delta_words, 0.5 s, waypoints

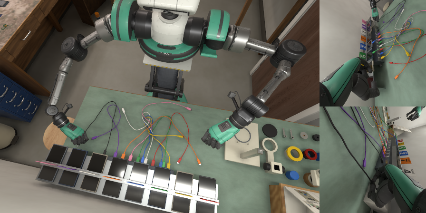R -435 874 185, -11 82 -56, 98 -1 -20, 1, tips 18 35 106, 19 57 108, 6 45 63, -11 43 56, -22 42 51. L 225 678 146, 8 93 -36, 97 0 23, 14, tips 17 -26 106, 17 -68 108, 6 -44 75, -10 -40 66, -21 -39 60. Base. Camera 909, 0 91 42, 100 0 0

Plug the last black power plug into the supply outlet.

R right 3 near 9 ccw 2 close 1t501504498i501495498m500500500r500499500l501500500 L down 1 tipaway 0 open 1t499501500i500500500m500500499r500500499l500499499 B500500500
